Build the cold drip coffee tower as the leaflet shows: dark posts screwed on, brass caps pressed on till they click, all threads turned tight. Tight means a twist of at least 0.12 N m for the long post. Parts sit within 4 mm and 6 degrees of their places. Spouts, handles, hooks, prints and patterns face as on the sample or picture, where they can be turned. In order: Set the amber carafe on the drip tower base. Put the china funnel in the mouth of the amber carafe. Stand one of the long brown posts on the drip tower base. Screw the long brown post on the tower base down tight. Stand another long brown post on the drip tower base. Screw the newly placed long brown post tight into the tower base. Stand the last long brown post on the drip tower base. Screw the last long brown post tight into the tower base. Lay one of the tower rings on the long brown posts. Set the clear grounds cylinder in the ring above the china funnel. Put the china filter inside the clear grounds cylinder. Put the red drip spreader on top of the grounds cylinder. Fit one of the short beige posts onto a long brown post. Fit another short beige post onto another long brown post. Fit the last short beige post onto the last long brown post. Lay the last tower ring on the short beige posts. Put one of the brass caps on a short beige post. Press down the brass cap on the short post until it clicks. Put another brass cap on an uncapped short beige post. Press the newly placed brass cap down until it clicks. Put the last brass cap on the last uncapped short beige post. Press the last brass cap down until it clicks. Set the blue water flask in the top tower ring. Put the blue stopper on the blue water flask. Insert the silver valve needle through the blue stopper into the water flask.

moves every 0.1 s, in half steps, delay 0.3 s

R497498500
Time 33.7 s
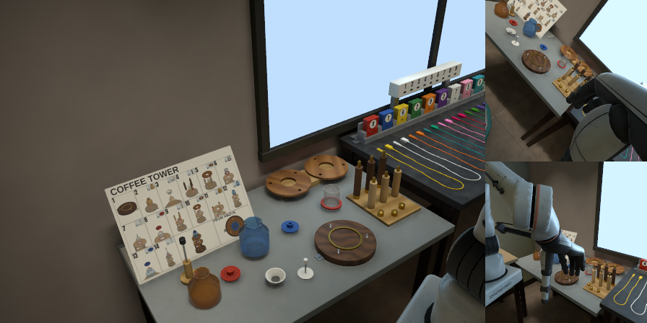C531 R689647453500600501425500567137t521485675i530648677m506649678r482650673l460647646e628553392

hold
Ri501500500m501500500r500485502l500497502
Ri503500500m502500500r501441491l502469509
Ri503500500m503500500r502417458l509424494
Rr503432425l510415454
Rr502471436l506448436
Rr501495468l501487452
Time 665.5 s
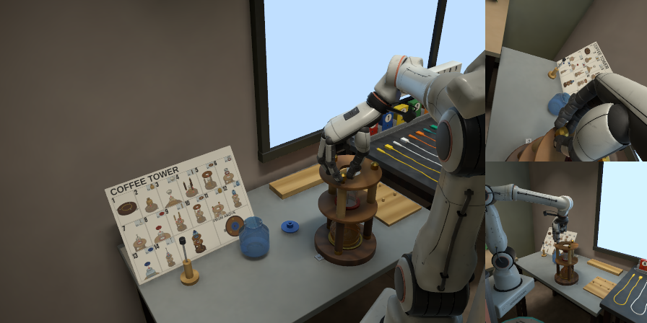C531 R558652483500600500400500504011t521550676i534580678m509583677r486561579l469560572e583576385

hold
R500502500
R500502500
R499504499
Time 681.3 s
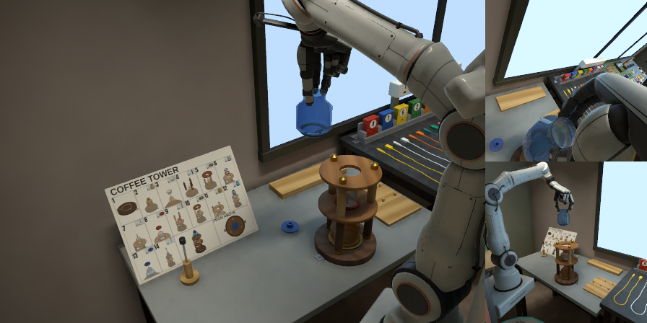C531 R543600499498600501550500587049t522530677i533600678m509600678r485561580l469559572e588576390

R558568498499530499500t500515497
R544576498499522499500
R527574498499512496500
R510560499
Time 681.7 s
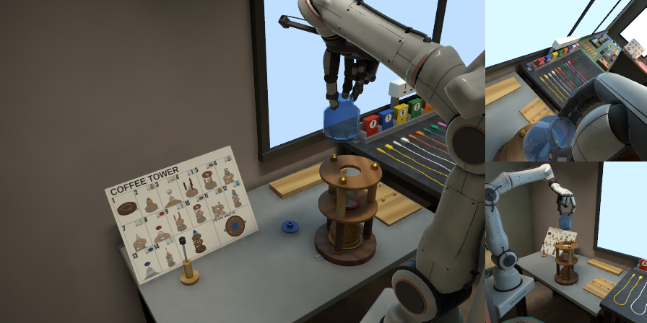C531 R560606498499600501571500570049t522530677i533600678m509600678r485561580l469559572e589576387

R503538500500502497500
R500516500
R500500500500500500500
hold
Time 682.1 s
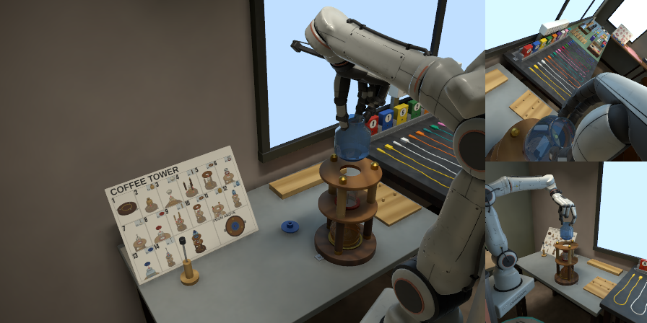C531 R566621498500600500578500563049t521530677i533600678m509600678r485561580l469559572e590577383

R501498499
R500506497
R500518497499500501500
R500522497
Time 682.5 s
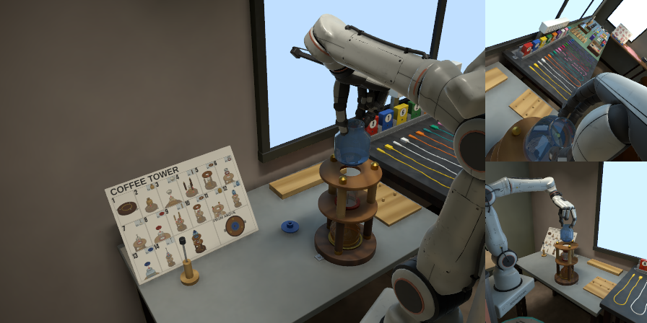C531 R566624498500600500578500562049t521530677i533600678m509600678r485561580l469559572e591577383

R501520499
R501512499501500501500
hold
hold
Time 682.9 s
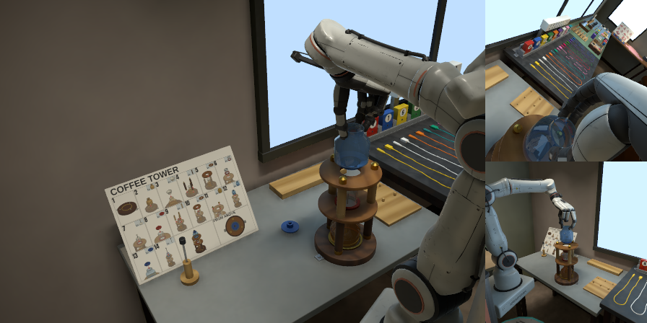C531 R566627498499600500578501562049t521530677i533600678m509600678r485561580l469559572e591577383

R500498500
hold
hold
R501500501
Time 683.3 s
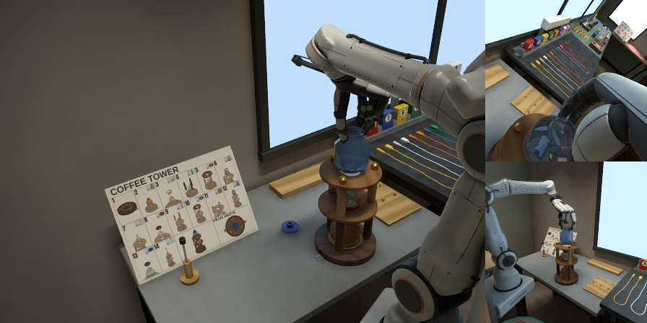C531 R566629498499600500578501562049t521530677i533600678m509600678r485561580l469559572e591577382

R503504500
R501508499
R500506500
R500506500
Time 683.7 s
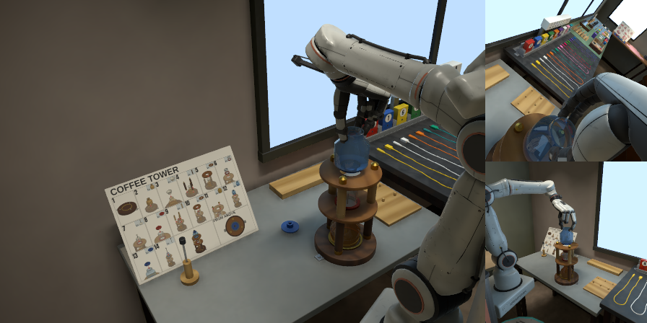C531 R566629498499600500578501562049t521530677i533600678m509600678r485561580l469559572e591577382

R500508500
R501508499
R500508500
R500508500499500499500
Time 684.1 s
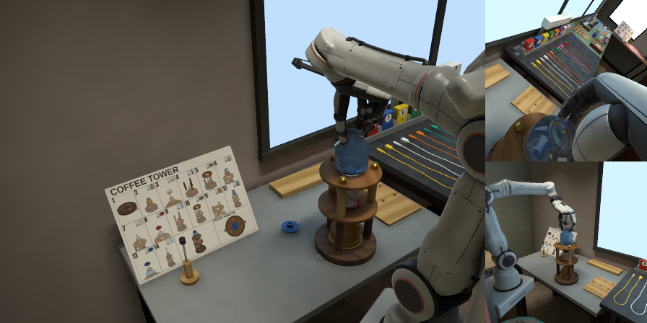C531 R566631498499600500578501562049t521530677i533600678m509600678r485561580l469559572e591577382

hold
R500498500500500500500
hold
hold
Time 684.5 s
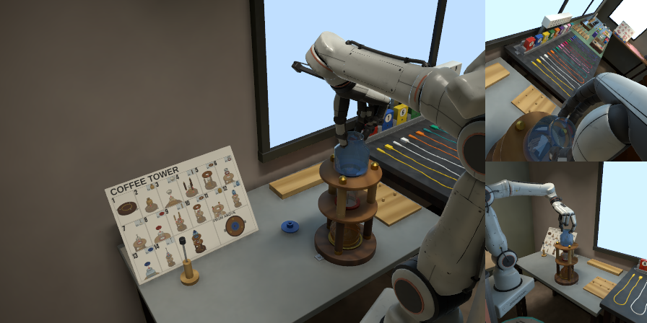C531 R566633498499600500578501562049t521530677i533600678m509600678r485561580l469559572e591577382

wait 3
R500500500t501511498i499495499m500494498
Rt500503500i500499500m500498500
Rt500499500i500501500m500501500
Rt500499500i500502500m500501500
Rt500499500i500502500m500502500
Rt500498500i500503500m500502500
Rt500494500i500507500m500507500r500499502l500499502
Rt500494500i500508500m500508500r500497505l501498505
Rt500497500r501495506l502496506
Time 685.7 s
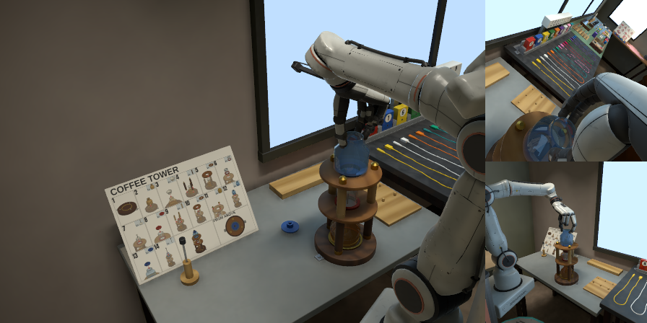C531 R566633498499600500578501562053t521528677i533602678m509602678r485561580l469559572e591577382

Rr500498508l501498507
hold
Rr500501505l500500505
Rr500500503
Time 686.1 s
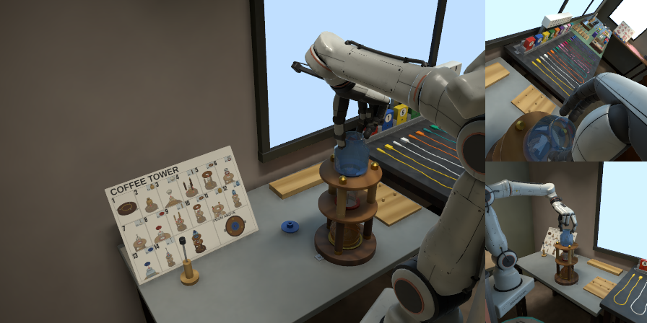C531 R566633498499600500578501562067t521522677i533610678m509610678r486558585l469557577e591577382

Rr500500503
Rl501500501
hold
hold
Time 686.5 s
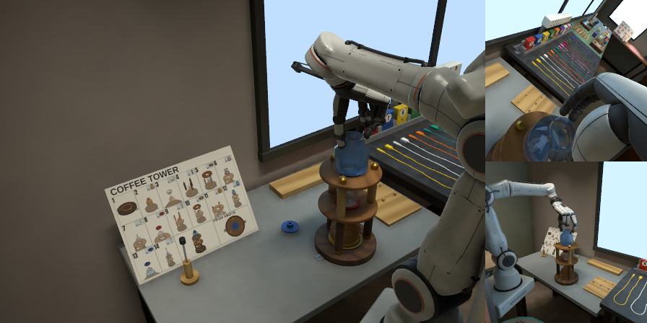C531 R566633498499600500578501562067t521522677i533610678m509611678r486558592l469556583e591577382

R501484499
R501468499
R500458500
R500460500
R500476500
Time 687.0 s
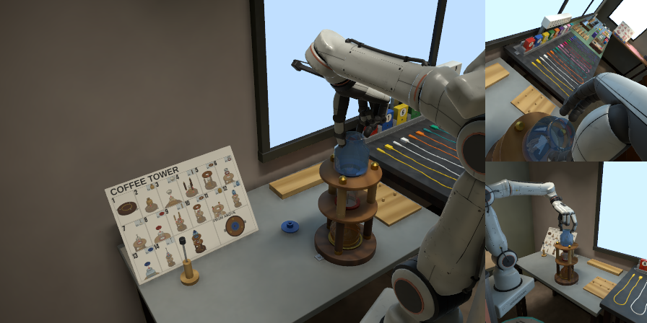C531 R566630498499600500578500562067t521522677i533610678m509611678r486558593l470556584e591577382

R500492500
hold
hold
R480498511t500503500i500497500m500497500
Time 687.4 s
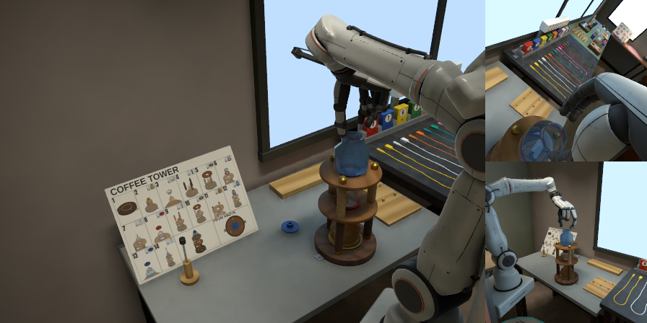C531 R566624498499600500578501562067t521522677i533610678m509611678r486558593l470556584e591577383

R458494523t500509500i500492500m500491500
R437494536500504500500t500512500i500488500m500488500
R428494541500510500500t500511500i500488500m500488500
R418502546500516500500t500510500i500489500m500489500
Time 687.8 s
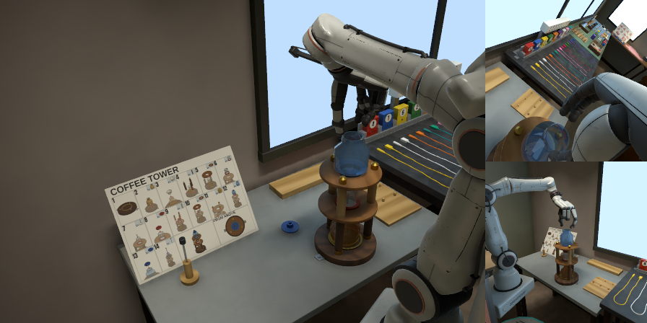C531 R563623499499600500578500562064t521524677i533609678m509609678r486558593l470556584e590577384

R413512548500520503500t500503500i500495500m500495500
R414526547500522503500t500504500i500497500m500497500
R420538544500522500500t500501500
R427550540500522500500t501506498i500496499m500496498r500500499l500500499
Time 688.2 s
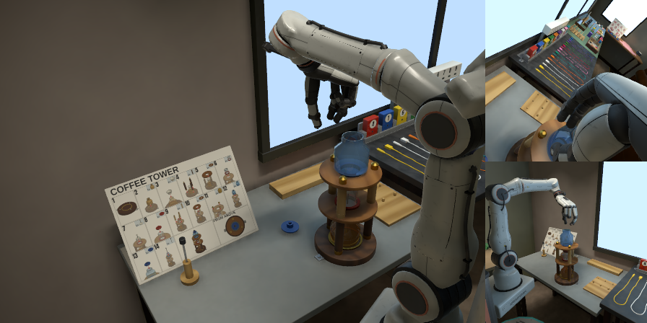C531 R547623508500600500584500555035t521538677i534593678m509594678r486558593l470556584e581576400

R431564536500524503500t500502500i500499500m500499500r500499501l501500500
R441574531500524503500l500500501
R451580527501522501500r500500501l500500501
R465586519501522501500
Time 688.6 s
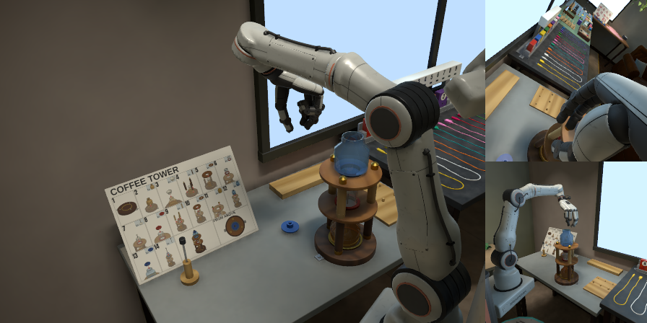C531 R530632518500600500592500539027t522542676i534590678m509590677r486558593l470556584e566580418

R479594510501522501500
R490596504501522501500
R499598499500524503500
R506598494500524503500
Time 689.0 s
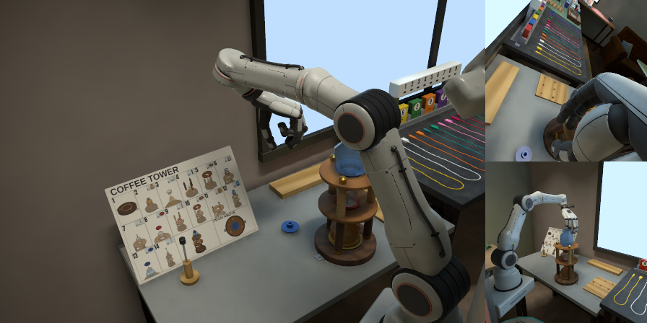C531 R519651523500600500598500522029t521541677i534591678m509591678r486557594l470555585e555588431

R511598491500522500500
R514594489500522500500
R514594489500522500500
R514594489499522501500
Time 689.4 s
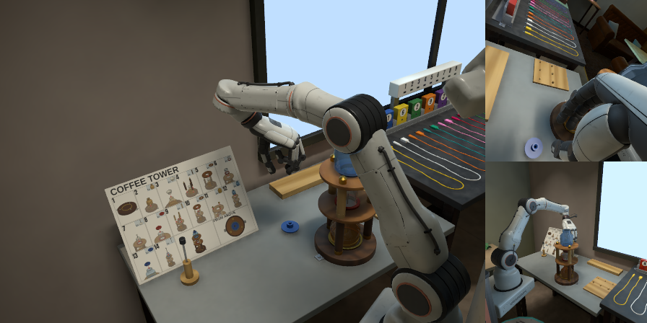C531 R519673523500600500600500504029t521541677i534591678m509591678r486557594l470555585e551593437

R514594489499522501500
R514590491501516501500
R510578493501510501500
R506562494
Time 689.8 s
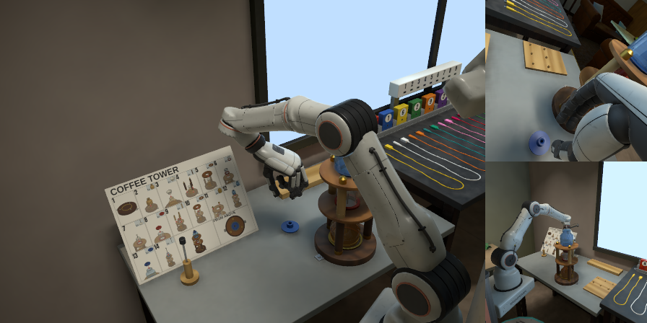C531 R522695521500600500599500486029t521541677i534591678m509591678r486557594l470555585e548597442

R503546497
R503524497
R501506499
hold
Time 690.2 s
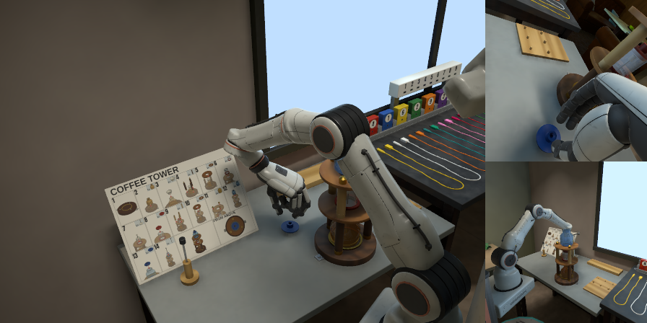C531 R523711520500600500598500480029t521541677i534591678m509591678r486557594l470555585e546602447

hold
hold
hold
R501496499
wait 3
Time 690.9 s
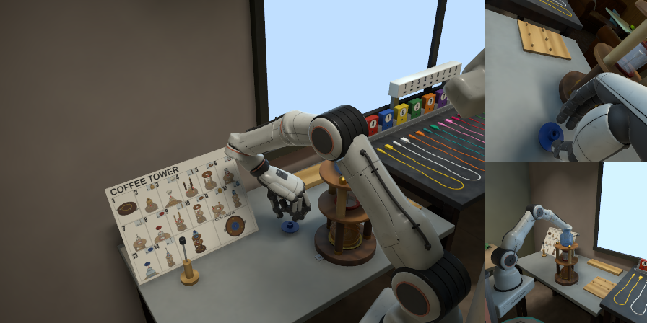C531 R523713520500600500598500480029t521541677i534591678m509591678r486557594l470555585e546603447

R501500499
R503504497
R504508499
R504510501499502499500
R503508500
R503508500
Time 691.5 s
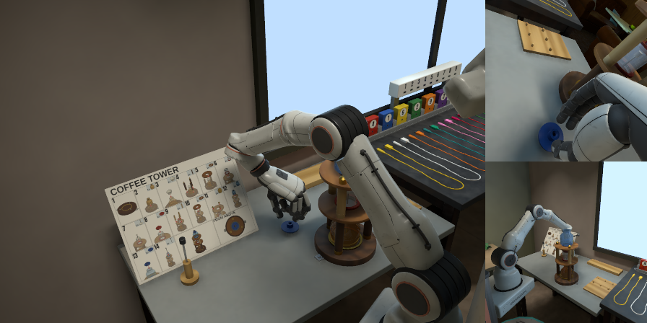C531 R524714520500600500598500480029t521541677i534591678m509591678r486557594l470555585e546603447

R503508500
R501510499
R501508499
R501508499
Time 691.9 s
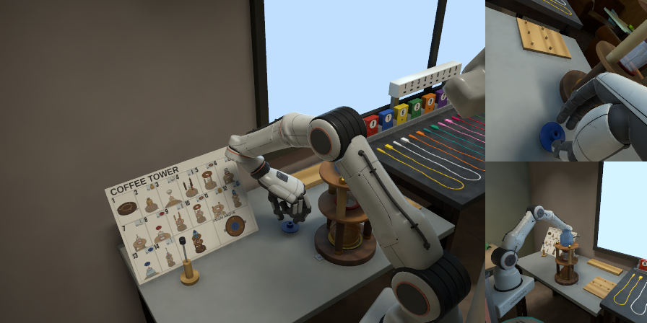C531 R524716520500600499598500479029t521541677i534591678m509591678r486557594l470555585e545604448

R501508499
R501508499
R501508499
R501510499
